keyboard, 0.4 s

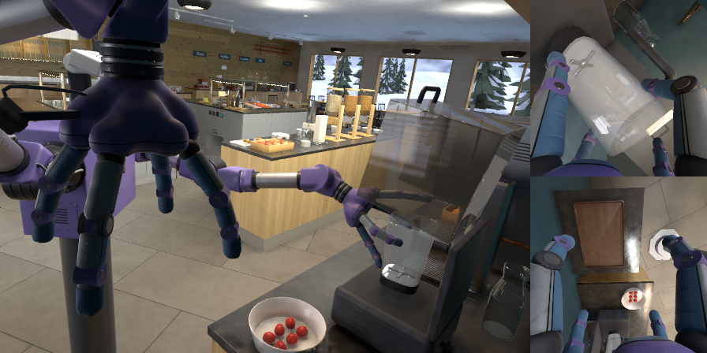R -133 196 363, 0 100 0, 2 0 100, 195, tips 0 -110 179, 109 0 179, 0 109 179, -109 0 179. L 412 397 866, 77 34 -54, 57 0 82, 108, tips 0 66 179, 123 0 175, 0 -62 179, -121 0 175. Camera 700, 2 29 96, 100 -8 0

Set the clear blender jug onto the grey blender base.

L> a1 f19 s11 x15
